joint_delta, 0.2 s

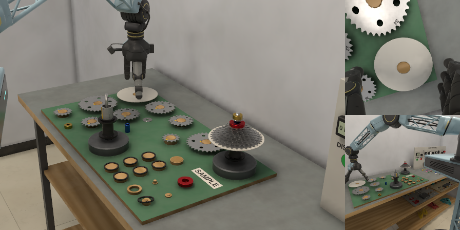R joints -53 70 3 54 -3 55 -29, 583 724 71, 0 1 -100, 10 100 1, 152, tips 0 -97 174, 30 95 176, 0 95 176, -30 95 176. Torso joints 602. Camera 300 -976 740, 22 88 -42, 97 -24 1

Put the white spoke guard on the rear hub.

R498524499482501494508500t500500499i500500500m500500500r500500500
